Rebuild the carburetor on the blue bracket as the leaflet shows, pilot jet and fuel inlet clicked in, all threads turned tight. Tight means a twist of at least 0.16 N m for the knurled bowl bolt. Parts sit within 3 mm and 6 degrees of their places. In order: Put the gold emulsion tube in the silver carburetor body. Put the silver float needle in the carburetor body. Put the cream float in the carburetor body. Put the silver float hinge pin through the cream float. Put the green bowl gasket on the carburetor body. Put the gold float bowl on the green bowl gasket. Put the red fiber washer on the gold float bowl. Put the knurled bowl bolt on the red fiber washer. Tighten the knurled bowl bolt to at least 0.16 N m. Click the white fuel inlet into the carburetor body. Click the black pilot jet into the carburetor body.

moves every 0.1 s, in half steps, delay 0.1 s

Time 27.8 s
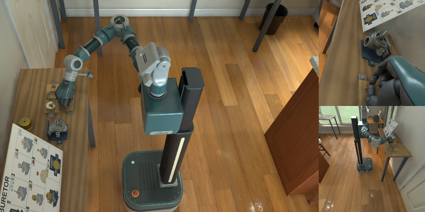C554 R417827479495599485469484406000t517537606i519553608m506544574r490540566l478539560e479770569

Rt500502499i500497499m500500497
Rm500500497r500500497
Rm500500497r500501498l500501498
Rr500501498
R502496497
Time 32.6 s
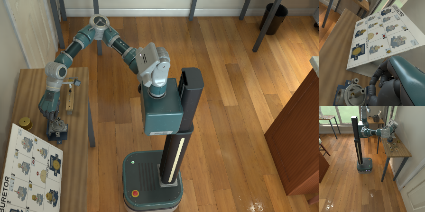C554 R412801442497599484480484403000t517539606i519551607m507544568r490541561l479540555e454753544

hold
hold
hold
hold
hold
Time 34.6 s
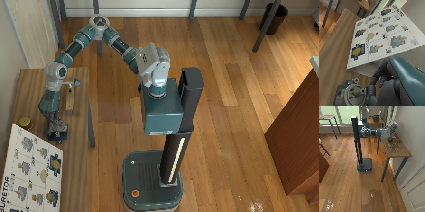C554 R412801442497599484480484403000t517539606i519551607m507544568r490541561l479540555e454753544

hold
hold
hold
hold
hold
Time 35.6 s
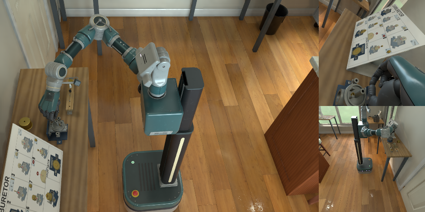C554 R412801442497599484480484403000t517539606i519551607m507544568r490541561l479540555e454753544

hold
R500498510
R499498526t501500500i500501500m500500501
R495500553t500497500i499505500m500499503r500500502l500500502
R491502575t500494500i499509500m500500505r499501503l500499504e534524546
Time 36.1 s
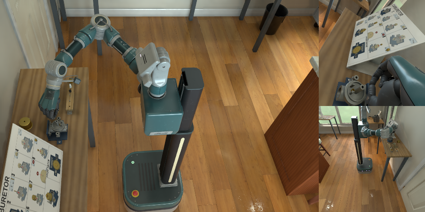C554 R411801446497599484480484403000t518539606i519552607m507544568r490541561l479540555e455754546

R487510591i499509500m500500505e540528550
R487518591t500496501m500500502r500500502e541530549
R490520576m500500502
R494514557r500499501
R496510537r500499501
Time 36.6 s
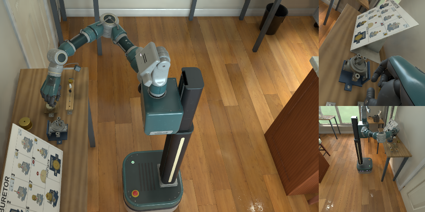C554 R408805467497599484480484403004t517533607i518561607m507543574r490541565l478539559e465761558

R497506525
R500504514
R500502510
hold
R502500501
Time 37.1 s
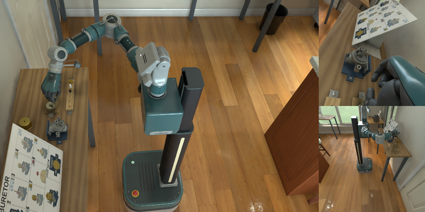C554 R407806473497599484480484403005t517532607i518561607m507543574r490540566l478539559e468763561

R503500500
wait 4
B500499499
B500499496
B500500491
B500500486
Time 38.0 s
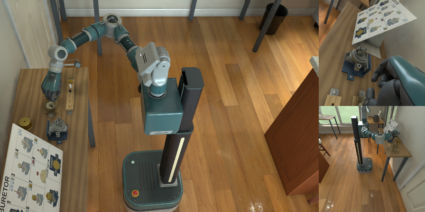C554 R407807475497599484479484404005t517532607i518561607m507543574r490540566l478539559e469763562

B500500481
B500500477
B500500472
B500500467
B500500462
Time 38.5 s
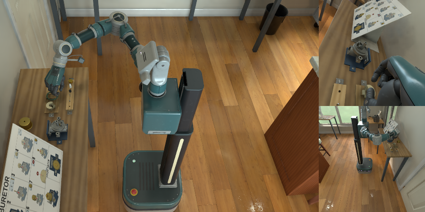C554 R409807484495599485472484405005t517532607i518561607m507543574r490540566l478539559e476763566

B500500458
B500500454
B500500450
B500500446
B500500442
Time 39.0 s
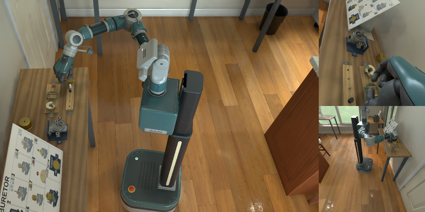C554 R415807504493599486457484411005t517532607i518561607m507543574r490540566l478539559e493763574

B500500438
B500500434
B500500431
B500500428
B500500425
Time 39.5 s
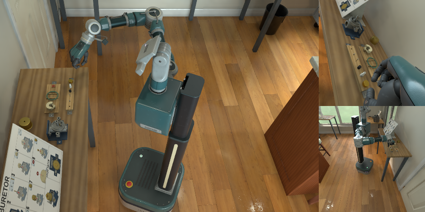C554 R430807531490599488438484423005t517532607i518561607m507543574r490540566l478539559e521763581

B500500422
B500500420
B500500417
B500500415
B500500413
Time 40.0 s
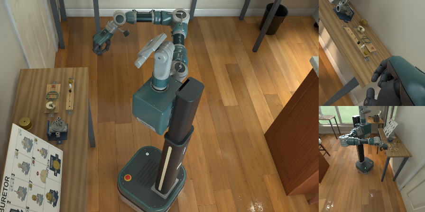C554 R455807558487599491419484444005t517532607i518561607m507543574r490540566l478539559e556763581

B500500412
B500500410
B500500409
B500500408
B500500407
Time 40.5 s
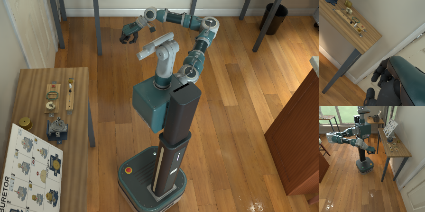C554 R492807579485599495405484472005t517532607i518561607m507543574r490540566l478539559e595763569

B500500407
B500500407
B500500407
B500500407
B500500407
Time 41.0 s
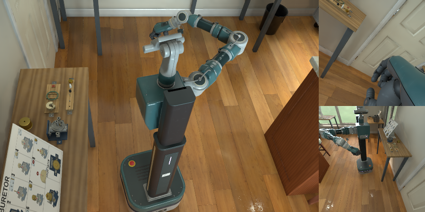C554 R539807587484599501402484507005t517532607i518561607m507543574r490540566l478539559e634763538

B500500408
B500500410
B500500411
B500500413
B500500414
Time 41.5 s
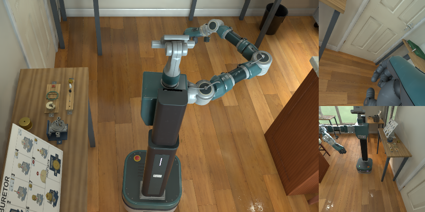C554 R577807581485599506408484535005t517532607i518561607m507543574r490540566l478539559e653763511

B500500417
B500500419
B500500422
B500500424
B500500427
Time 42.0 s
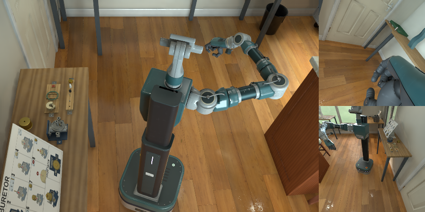C554 R611807565487599510422484560005t517532607i518561607m507543574r490540566l478539559e664763475

B500500430
B500500434
B500500437
B500500441
B500500445
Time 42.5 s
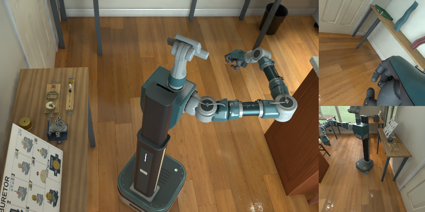C554 R635807544490599512438484577005t517532607i518561607m507543574r490540566l478539559e665763444

B500500449
B500500453
B500500457
B500500462
B500500466
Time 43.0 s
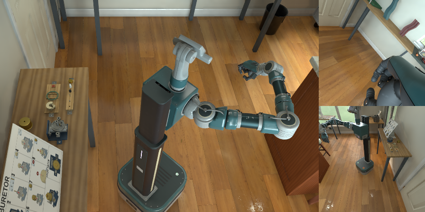C554 R649807527492599514452484586005t517532607i518561607m507543574r490540566l478539559e661763422

B500500471
B500500475
B500500480
B500500485
B500500490
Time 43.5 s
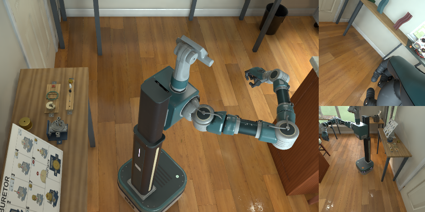C554 R655807516494599515460484590005t517532607i518561607m507543574r490540566l478539559e657763410

hold
hold
hold
hold
B500500506
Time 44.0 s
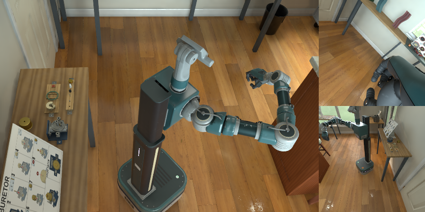C554 R656807515494599515461484591005t517532607i518561607m507543574r490540566l478539559e656763407

B500500516
B500500528
B500500539
B500500549
B500500558
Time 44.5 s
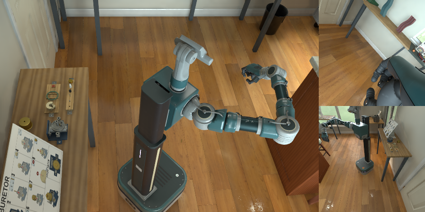C554 R651807524493599514454484587005t517532607i518561607m507543574r490540566l478539559e659763416

B500500566
B500500573
B500500578
B500500582
B500500584
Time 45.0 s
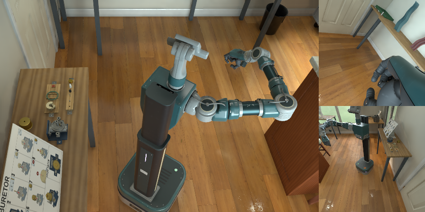C554 R630807550489599512434484573005t517532607i518561607m507543574r490540566l478539559e665763445

B500500585
B500500584
B500500582
B500500577
B500500572
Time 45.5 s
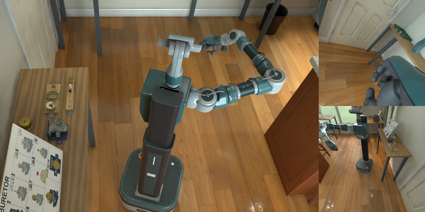C554 R595807574486599508414484548005t517532607i518561607m507543574r490540566l478539559e661763490

B500500565
B500500557
B500500547
B500500537
B500500526
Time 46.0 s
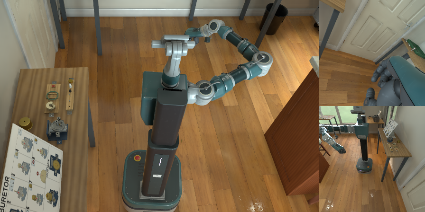C554 R572807583485599505407484532005t517532607i518561607m507543574r490540566l478539559e653763510

B500500514
hold
hold
hold
hold
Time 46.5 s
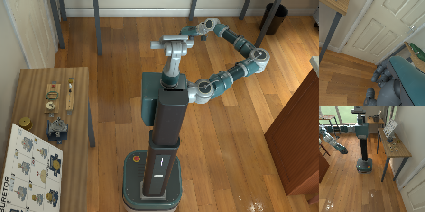C554 R568806584485599505405484528005t517532607i518561607m507543574r490540566l478539559e650763515

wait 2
R500504497
R500512497e501514498
R497520498e500524500
R497524498e500530500
R497530498e500534500
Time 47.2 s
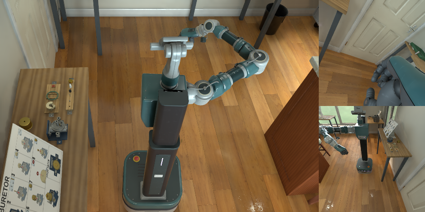C554 R568810584485599505405484529005t517532607i518561607m507543574r490540566l478539559e650766515

R498538499e501540498
R498544499e500548500
R498548499e500552500
R498556496e501554498
R498558496e501554498
